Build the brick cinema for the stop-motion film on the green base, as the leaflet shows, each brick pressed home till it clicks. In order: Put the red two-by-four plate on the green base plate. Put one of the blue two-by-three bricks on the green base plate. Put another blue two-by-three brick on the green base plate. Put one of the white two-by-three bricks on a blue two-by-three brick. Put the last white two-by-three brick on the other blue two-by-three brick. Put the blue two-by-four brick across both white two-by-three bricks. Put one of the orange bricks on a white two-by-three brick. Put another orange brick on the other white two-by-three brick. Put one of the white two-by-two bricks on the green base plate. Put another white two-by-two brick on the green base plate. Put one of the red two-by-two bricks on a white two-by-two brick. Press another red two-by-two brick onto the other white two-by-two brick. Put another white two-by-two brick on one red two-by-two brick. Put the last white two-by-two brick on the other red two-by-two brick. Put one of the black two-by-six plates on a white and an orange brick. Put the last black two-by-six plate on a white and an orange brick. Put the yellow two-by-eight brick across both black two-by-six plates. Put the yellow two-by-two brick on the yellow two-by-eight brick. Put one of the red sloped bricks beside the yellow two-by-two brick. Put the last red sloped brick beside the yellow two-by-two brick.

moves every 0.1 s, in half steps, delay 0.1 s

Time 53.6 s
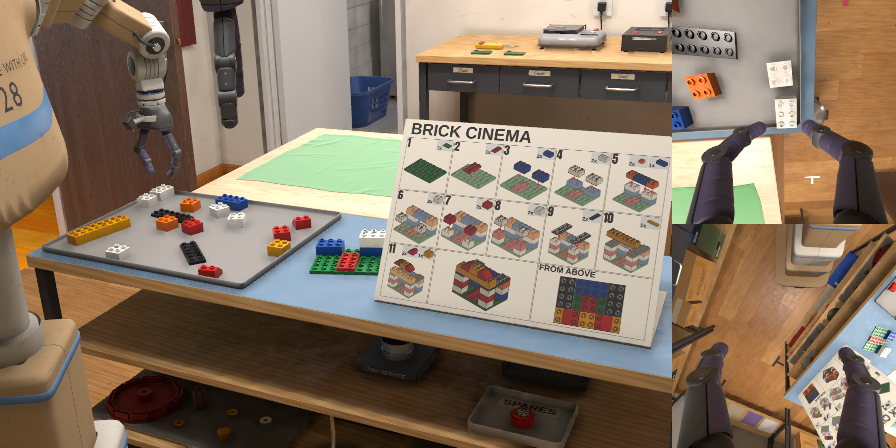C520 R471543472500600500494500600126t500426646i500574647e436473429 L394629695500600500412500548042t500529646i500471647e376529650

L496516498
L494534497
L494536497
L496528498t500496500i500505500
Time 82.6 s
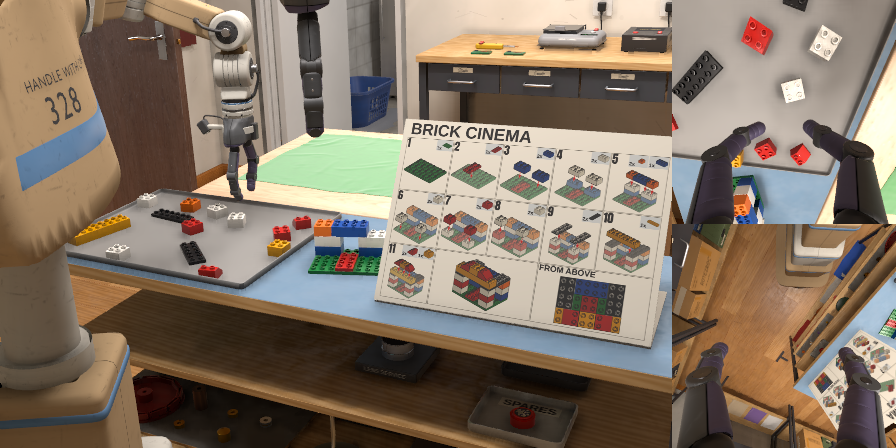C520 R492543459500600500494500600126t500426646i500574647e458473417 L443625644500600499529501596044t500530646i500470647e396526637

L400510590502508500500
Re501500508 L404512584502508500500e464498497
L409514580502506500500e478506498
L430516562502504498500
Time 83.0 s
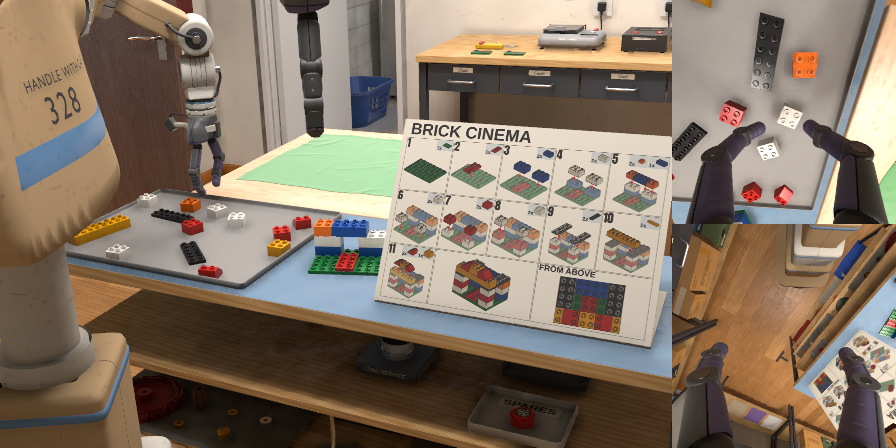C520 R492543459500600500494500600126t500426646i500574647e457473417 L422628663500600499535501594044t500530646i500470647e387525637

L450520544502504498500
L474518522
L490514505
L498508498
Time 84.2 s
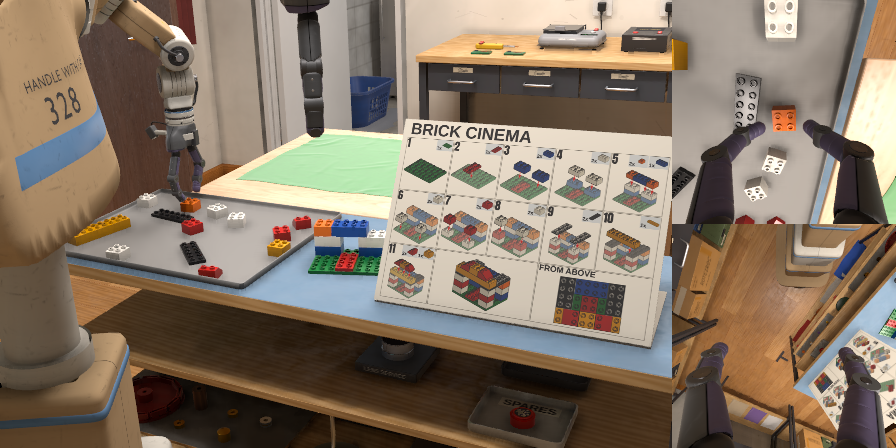C520 R492543459500600500494500600126t500426646i500574647e457473417 L413635671500600500537500593044t500530646i500470647e390527637

L498520498i500505500
L498514498t500495500i500505500
L498506498i500505500
Lt500495500i500505500
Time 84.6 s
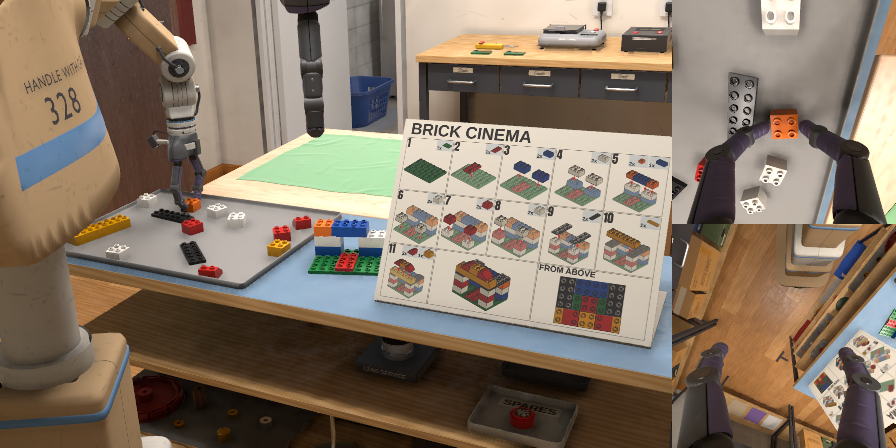C520 R492543459500600500494500600126t500426646i500574647e457473417 L413639672500600500537500593031t500524646i500476647e393528637

L498494498t500499500i500502500
L498480496t500488496i500518493
L503466494t500477490i500534483
L513460485500498500500t500469484i500544473
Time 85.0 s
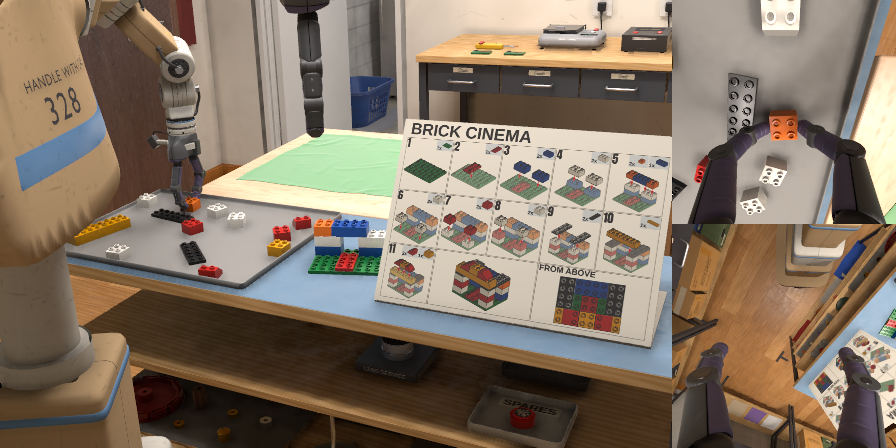C520 R492543459500600500494500600126t500426646i500574647e457473417 L413637671500600500537500593027t500522646i500479646e390527637

L530462473i500542475
L556470455500496500500t500470485i500543475
L575480440
L592484430500496502500
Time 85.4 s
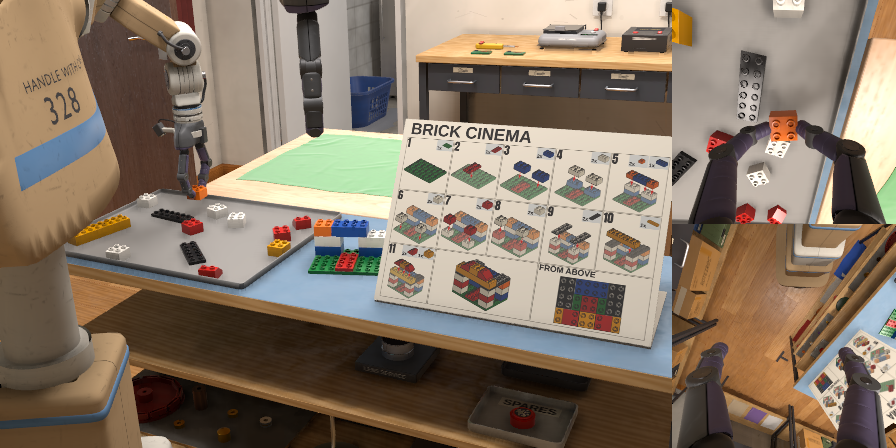C520 R492543459500600500494500600126t500426646i500574647e457473417 L423631664500600500535499594025t500521645i500479646e390526637

L599482422498494500500
L601482418498494500500
L601482418500494500500
L603482421500494500500
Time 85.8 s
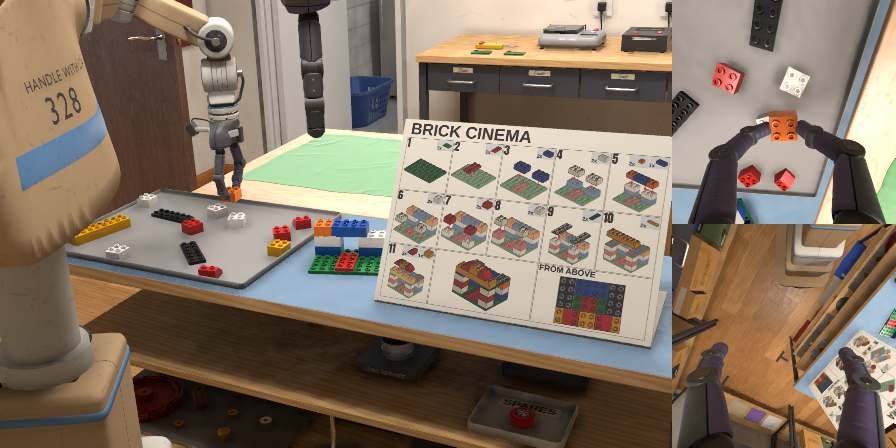C520 R492543459500600500494500600126t500426646i500574647e457473417 L445628648500600500531500595025t500521645i500479646e403528637

L603480421500494500500e594506484
L603480419500494500500
L603480419498494500500
L603482419498494500500
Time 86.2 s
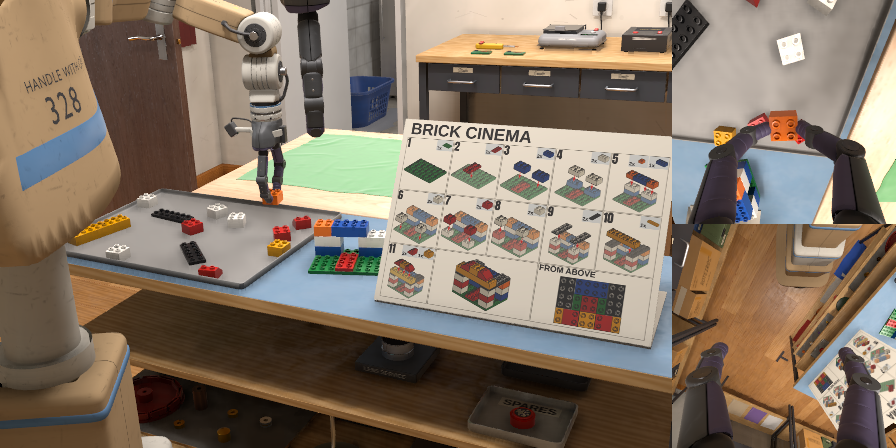C520 R492543459500600500494500600126t500426646i500574647e457473417 L467624631500600500527500596025t500521645i500479646e423529632

L601482418500494500500
L599482420500494500500
L599482420500494498500e603490425
L597482420500494498500e602484412
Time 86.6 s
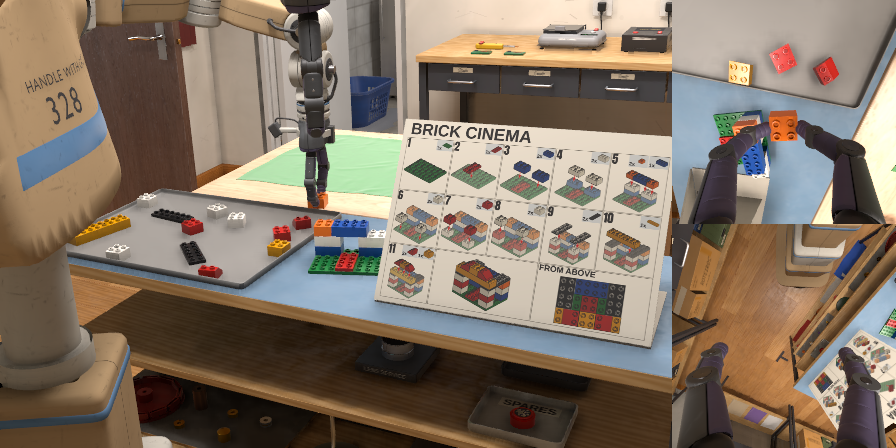C520 R492543459500600500494500600126t500426646i500574647e457473417 L490621614499600499522501598025t500521645i500479646e444529619

L593482428502496498500e593492402
L573490442502496498500e570506410
L552500456500496498500
L528522474
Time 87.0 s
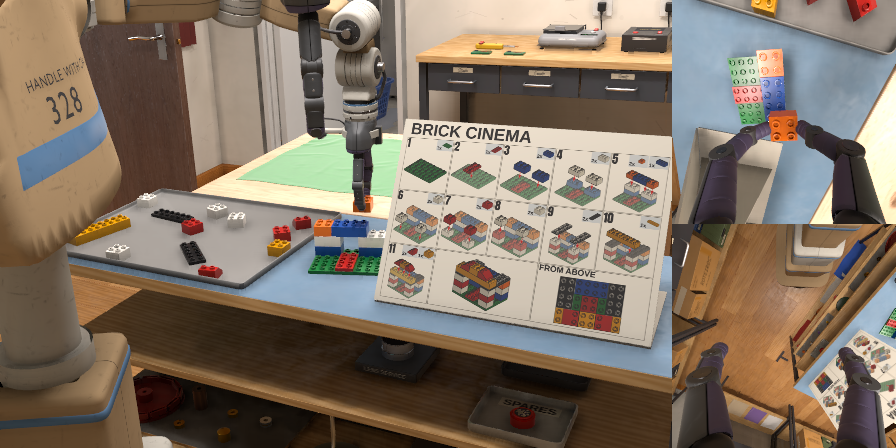C520 R492544459500600500494500600126t500426646i500574647e457473417 L508619600499600500519500598025t500521645i500479646e459529601

L513540485
L503538494
L498524498
L496508498
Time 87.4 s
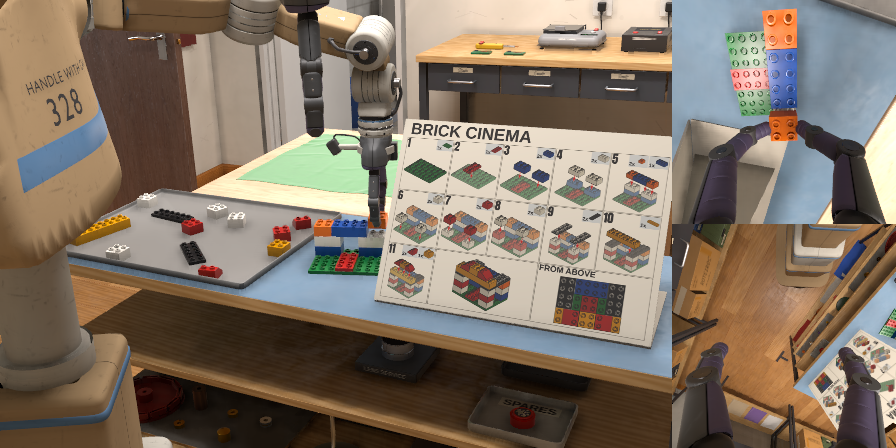C520 R492543459500600500494500600126t500426646i500574647e457473417 L512627598500600499518501598025t500521645i500479646e462535595

L494502497
hold
hold
hold
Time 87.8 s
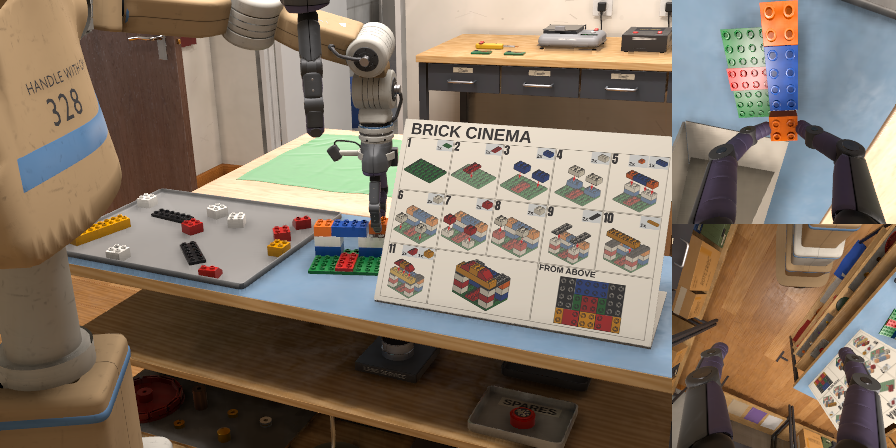C520 R492543459500600500494500600126t500426646i500574647e457473417 L512628598500600500518500598025t500521645i500479646e462535595

hold
hold
L492496499
hold
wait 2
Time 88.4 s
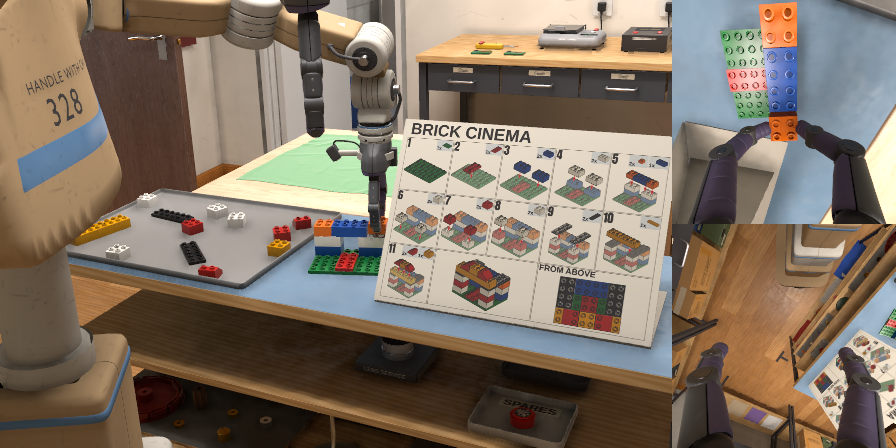C520 R492543459500600500494500600126t500426646i500574647e457473417 L511628598500600500518500598025t500521645i500479646e462535595

L490498499502498500500
L488500501
L488500499
L492498495
L494498497
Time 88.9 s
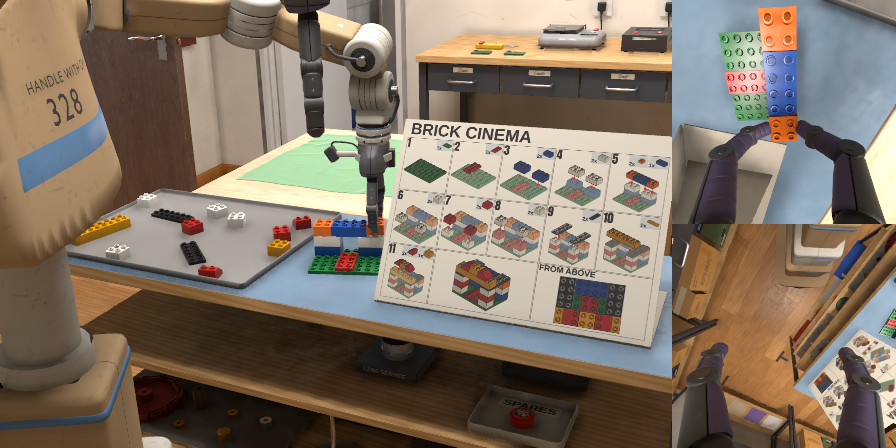C520 R492543459500600500494500600126t500426646i500574647e457473417 L510629599500600500517500598025t500521645i500479646e461535597

L496498502
L496498500
L496502496
L496510496
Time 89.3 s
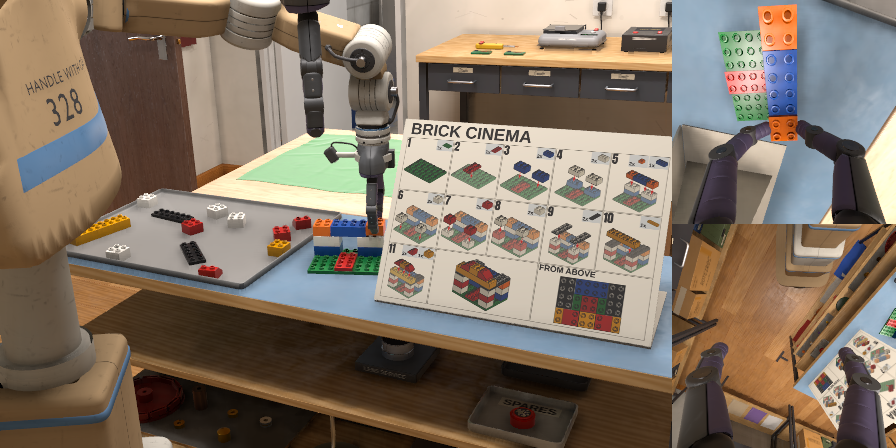C520 R492543459500600500494500600126t500426646i500574647e457473417 L510629599500600500517500599025t500521645i500479646e461536596

L494520496
L494518496
hold
L494514496500500502500
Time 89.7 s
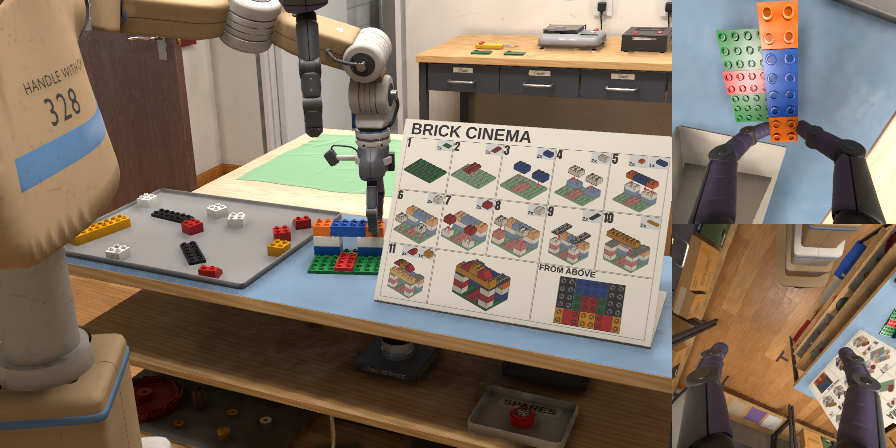C520 R492543459500600500494500600126t500426646i500574647e457473417 L510630599500600501517499599024t500521645i500480645e462537595

hold
hold
L494506496t500477490i500534484
L494498496t500492497i500513496
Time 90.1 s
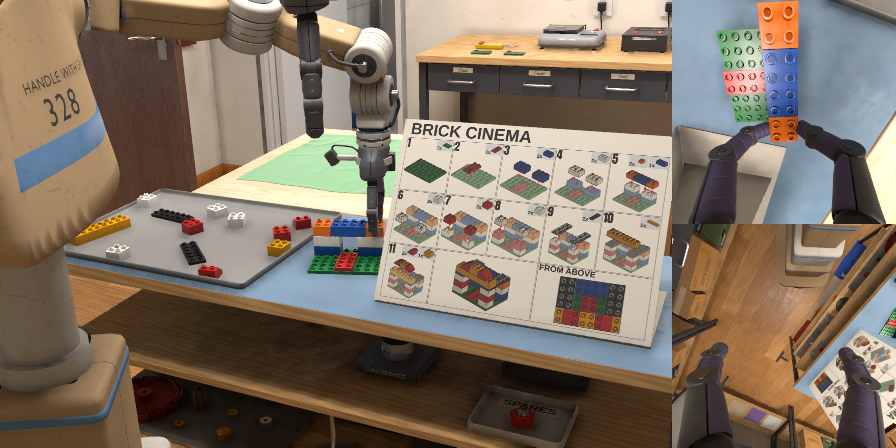C520 R492543459500600500494500600126t500426646i500574647e457473417 L510630599500600501517499599024t500521645i500480645e462537594

L494498496t500501500i500499500
L494494496t500503500i500497500
L492478497t500504500i500495500
L486462503t500506500i500493500
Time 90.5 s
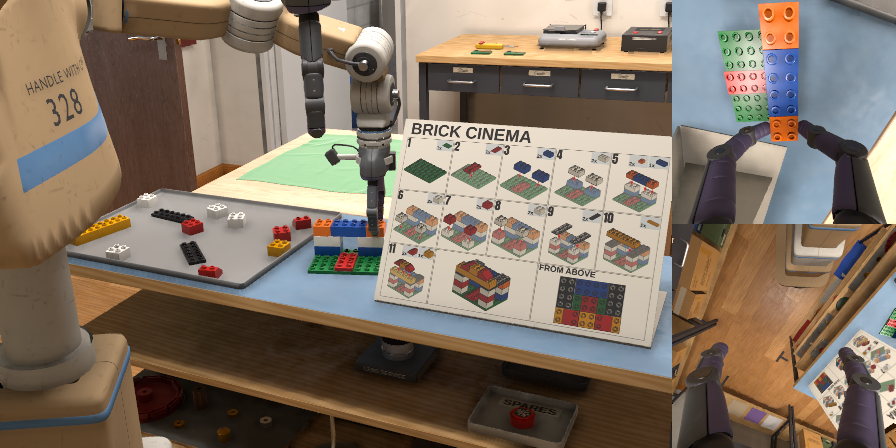C520 R492543459500600500494500600126t500426646i500574647e457473417 L510630599499600500517500599029t500523645i500478646e462536595

L466452517t500505501i500494501
L443454533500504500500t500504501
L417468551498506500500
L402486562498506500500
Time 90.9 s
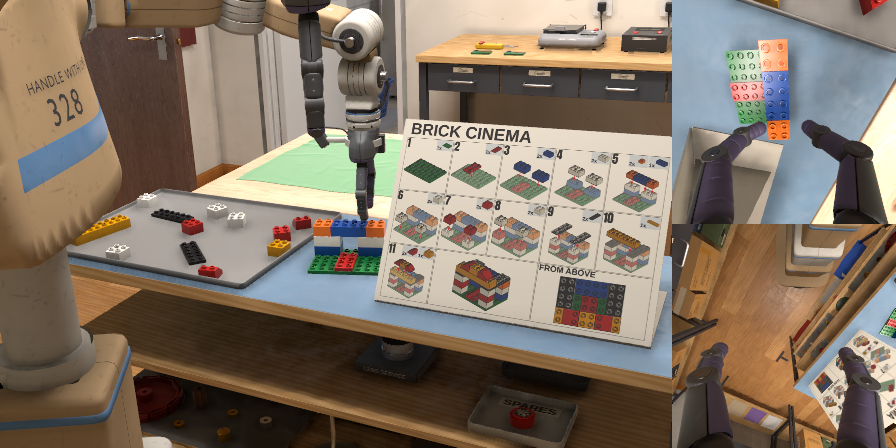C520 R492543459500600500494500600126t500426646i500574647e457473417 L503621604500600501519499598042t500530646i500471647e451529613

L394498567500506502500
L390504571500506502500
L390506571500506502500
L394504567498506502500
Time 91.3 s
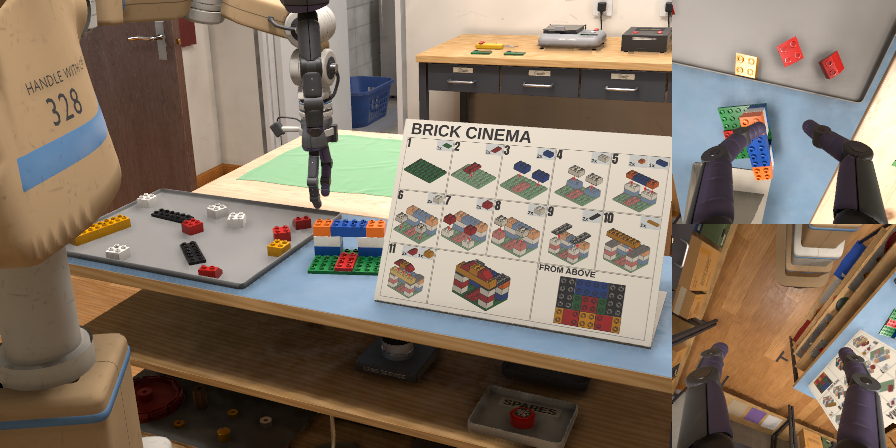C520 R492543459500600500494500600126t500426646i500574647e457473417 L480621619500600501523499597043t500530646i500471647e430528629

L392506569498506502500
L392506569500506500500
L390506571500506500500
L394504569500506500500
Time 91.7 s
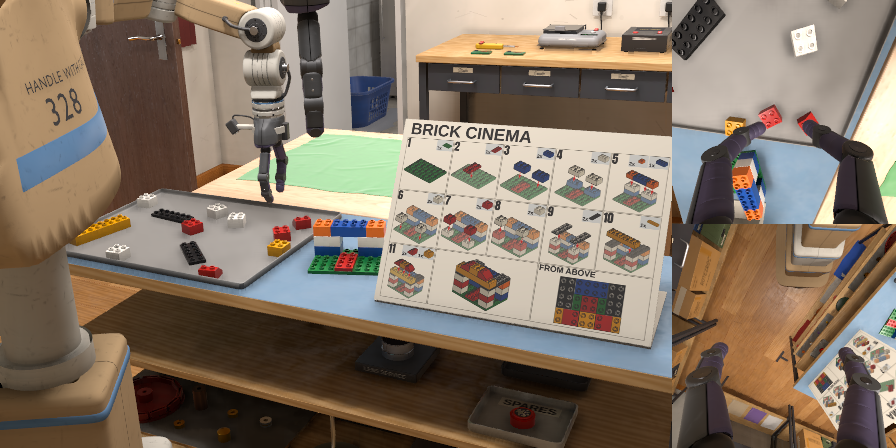C520 R492543459500600500494500600126t500426646i500574647e457473417 L457623635500600500528500596043t500530646i500471647e407527637

L396504567500506500500
L394506569500506502500
L394506569502508500500
Re503500506 L396504569502508500500e434494492
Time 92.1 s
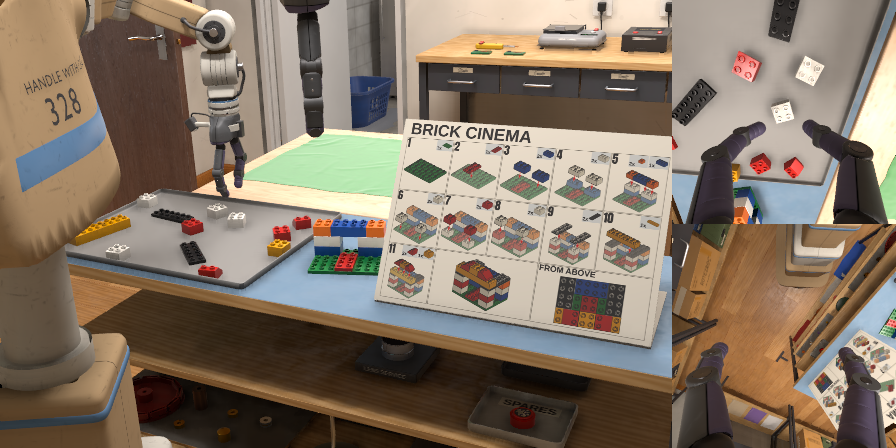C520 R492543459500600500494500600126t500426646i500574647e457473417 L435625650500600499532501595043t500530646i500471647e389525637

L394504567500506500500
L392506569500506500500
L392506569502506500500
L392506569502506500500
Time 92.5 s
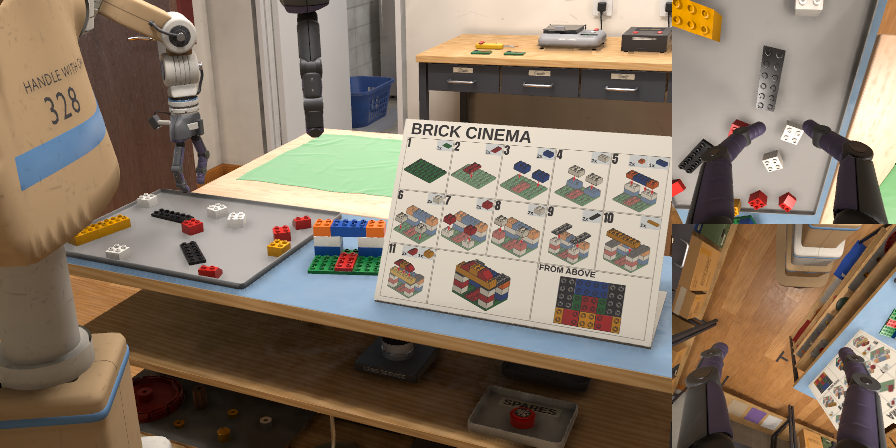C520 R492543459500600500494500600126t500426646i500574647e458473417 L412627665500600499537501593043t500530646i500471647e379524635

L398508566500506500500
L407512560502506500500
L428514546
L453516530502502500500
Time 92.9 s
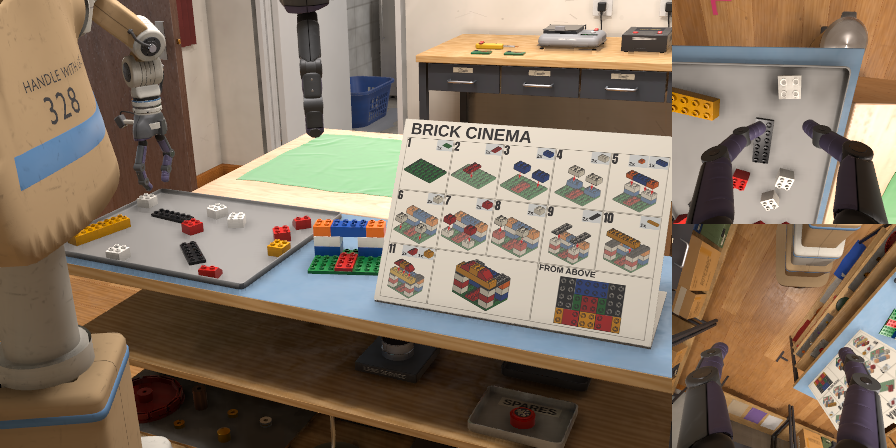C520 R492543459500600500494500600126t500426646i500574647e458473417 L392630679500600499541501591043t500530646i500471647e380525636

L475516516
L492512503
L498506498
L498500496
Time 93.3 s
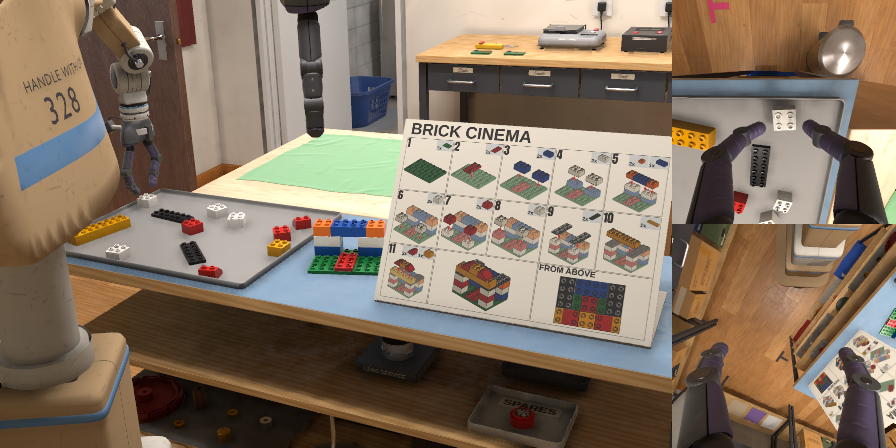C520 R492543459500600500494500600126t500426646i500574647e458473417 L387633682500600499541501591043t500530646i500471647e383527636

hold
hold
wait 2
L500496496
L502494496
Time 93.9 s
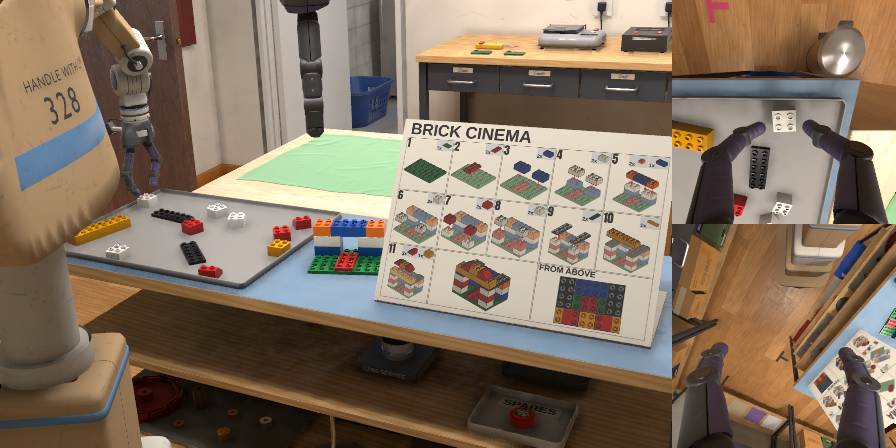C520 R492543459500600500494500600126t500426646i500574647e458473417 L387634682500600500541500591043t500530646i500471647e383527636

hold
L498496496
hold
hold
L498504496
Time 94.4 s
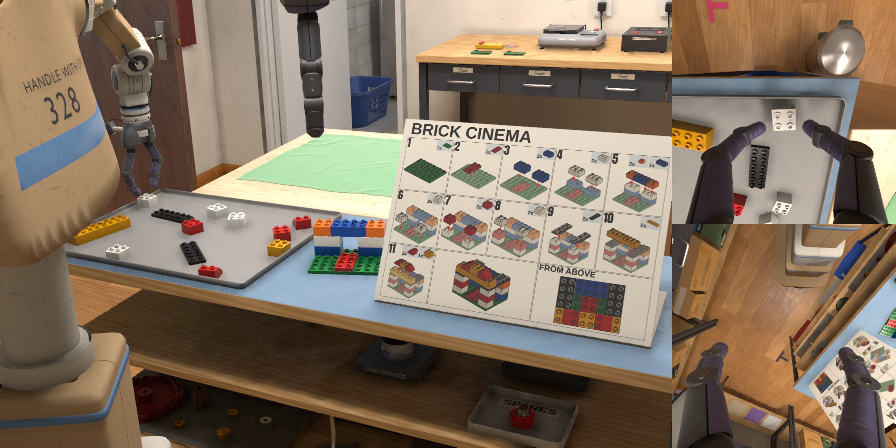C520 R492543459500600500494500600126t500426646i500574647e458473417 L388634682500600500541500591043t500530646i500471647e383527636

L498514498t500495500i500505500
L500518504504500500500
L498520498502500500500t500495500i500505500
L499516490t500495500i500505500
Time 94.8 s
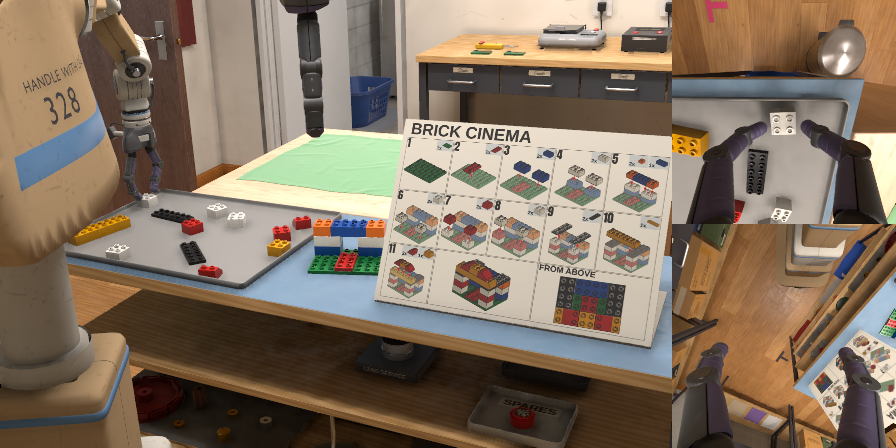C520 R492543459500600500494500600126t500426646i500574647e458473417 L388638683499600501541499591035t500526646i500474647e388529637

L499506490498500498500t500495500i500505500
L498498496t500495500i500505500
L498494496t500495499i500508498
L501482494t500483493i500526489
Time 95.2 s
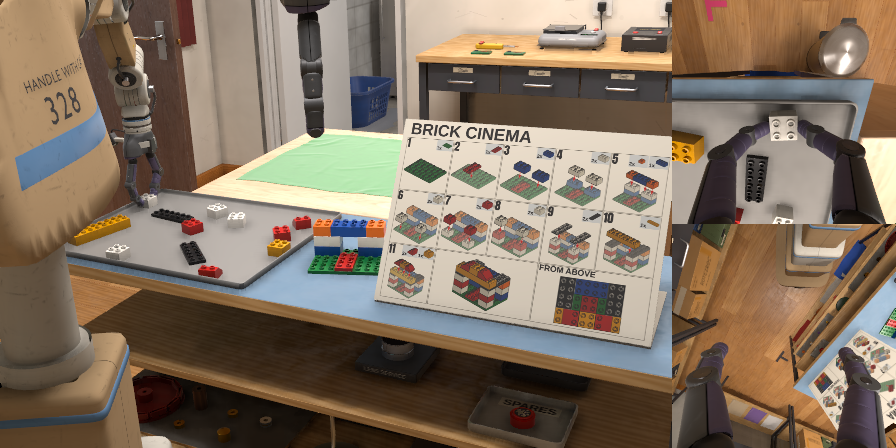C520 R492543459500600500494500600126t500426646i500574647e458473417 L388640682500600500541500591028t500522646i500477647e390529637

L507470491500498500500t500473487i500540478
L528462472500488500500t500470484i500543474
L552460450500480500500t500469484i500544474
L572464434500472500500t500470485
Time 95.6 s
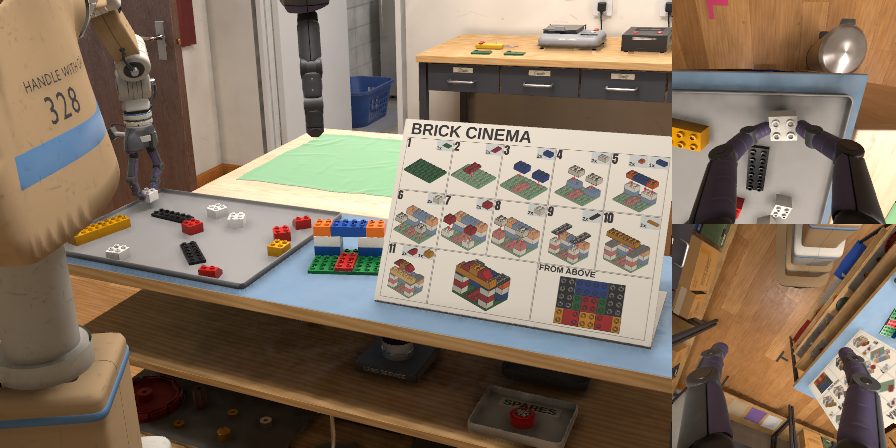C520 R492543459500600500494500600126t500426646i500574647e458473417 L392634678500600500536500593025t500520645i500479646e382523636

L583474427498464500500
L589482425498462500500
L591486423498462500500
L587488425498462500500
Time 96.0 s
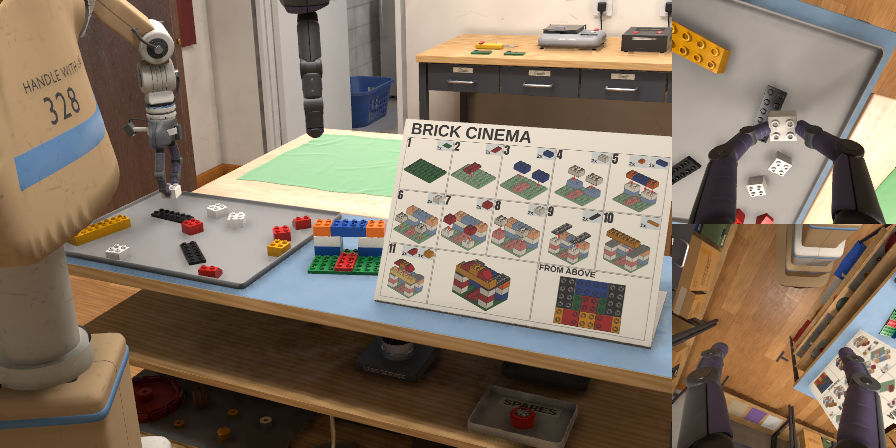C520 R492543459500600500494500600126t500426646i500574647e458473417 L410629663500600501511499599025t500520645i500479646e381521636

L587488425498462500500
L587486425500462500500
L587486423500462500500
L587488425498462500500
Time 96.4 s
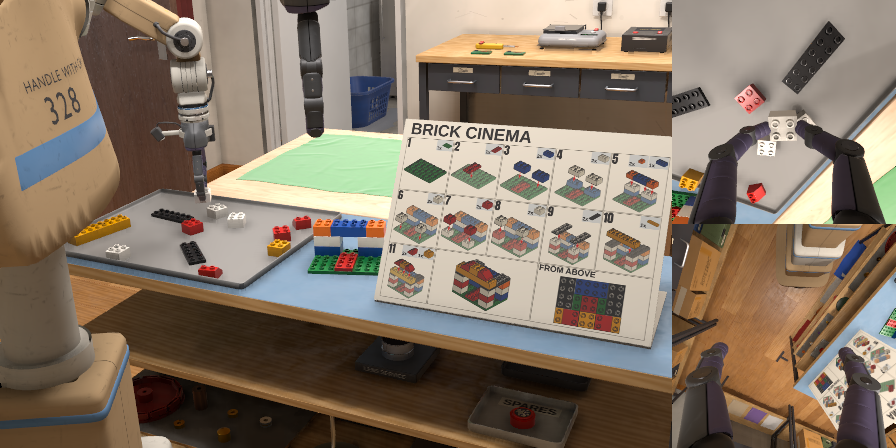C520 R492543459500600500494500600126t500426646i500574647e458473417 L429627648500600501483499599025t500520645i500479646e389524637

L587488423498462500500
L587486423498462500500
L587486423500462500500
L589486423500462500500
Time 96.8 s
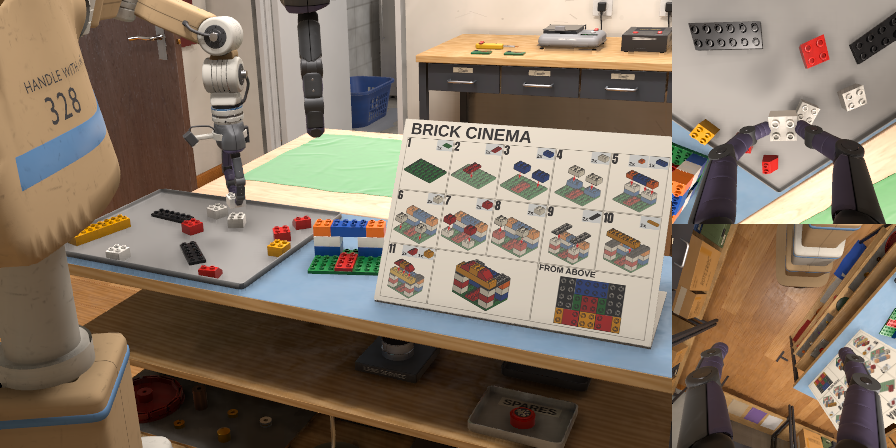C520 R492543459500600500494500600126t500426646i500574647e458473417 L448625632500600500457500590025t500520645i500479646e404528637

L589486423500462500500
L587488425500462500500e597514472
L585488427500462500500e597508464
L585486425500462498500e598504456
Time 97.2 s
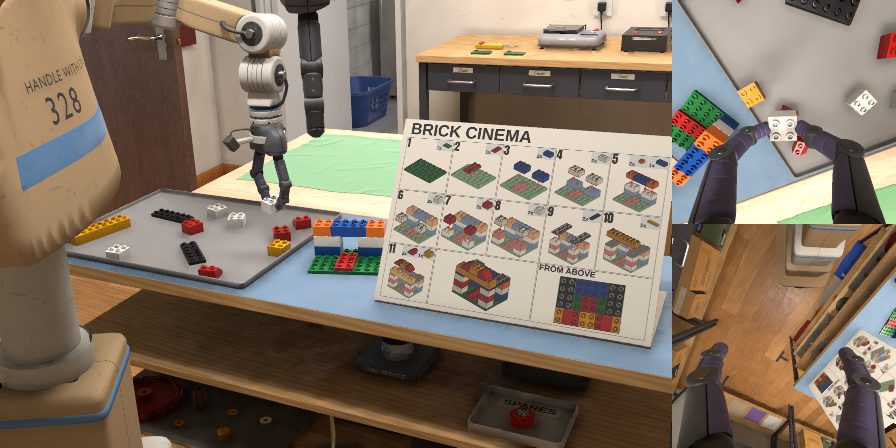C520 R492543459500600500494500600126t500426646i500574647e457473417 L467623616500600500434500575025t500520645i500479646e425532631

L587486421500462498500e601494446
L587486423500462498500e598484438
L587486427500462498500e594488430
L583494427500462500500e583492421
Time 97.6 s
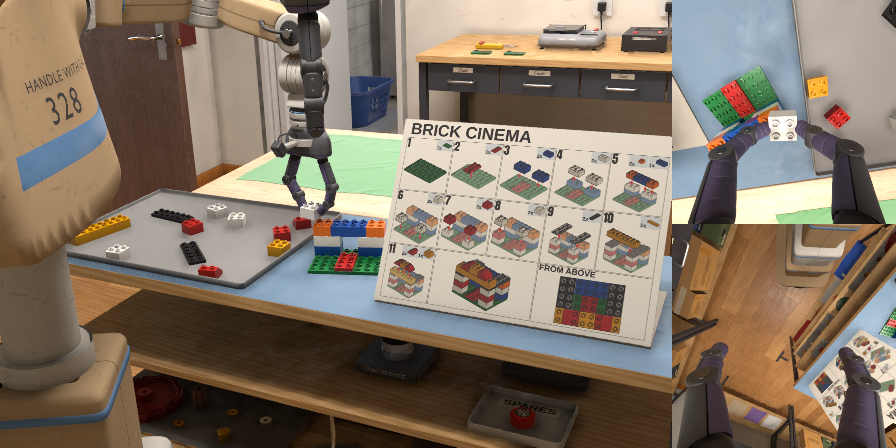C520 R492543459500600500494500600126t500426646i500574647e457473417 L487621600500600500415500553025t500520645i500479646e445529618

L580504429500464500500e580502411
L574524436500466498500e566522409
L557548449500468498500e554538412
L535560467500474498500
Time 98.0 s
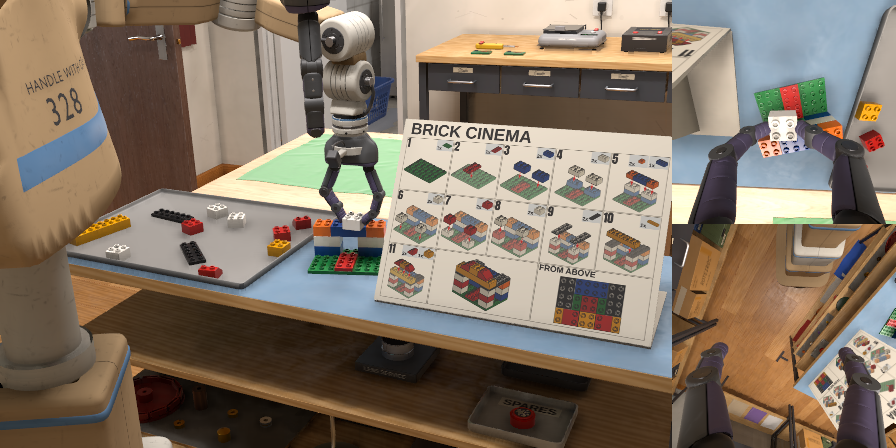C520 R492543459500600500494500600126t500426646i500574647e457473417 L504625586499600500404499528025t500520645i500479646e460533600

L515560483500482498500
L501548494500490496500
L496528500
L496512502500500498500
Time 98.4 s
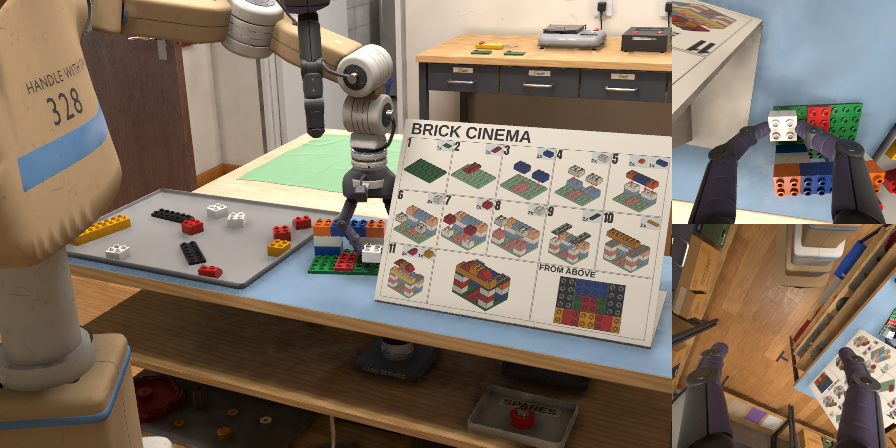C520 R492543459500600500494500600126t500426646i500574647e457473417 L507636583500600499401500517025t500520645i500479646e461540594

L496504500
hold
hold
hold
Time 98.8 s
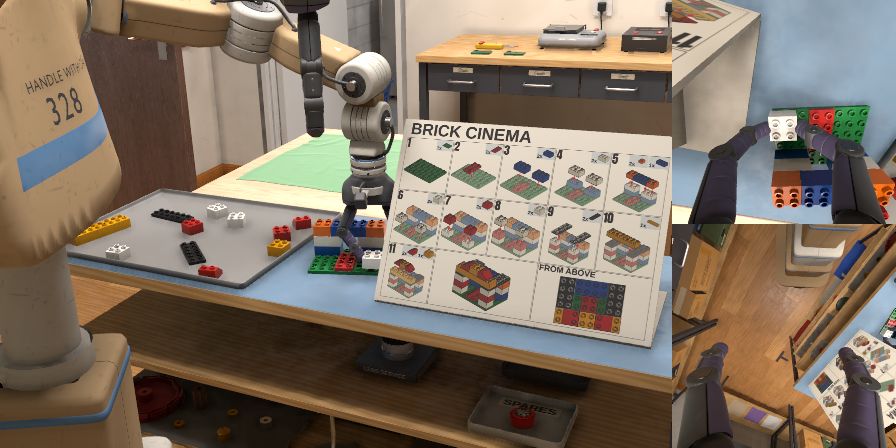C520 R492543459500600500494500600126t500426646i500574647e457473417 L508638583500600500401500517025t500520645i500479646e461541593

hold
hold
L494496499
L494496501
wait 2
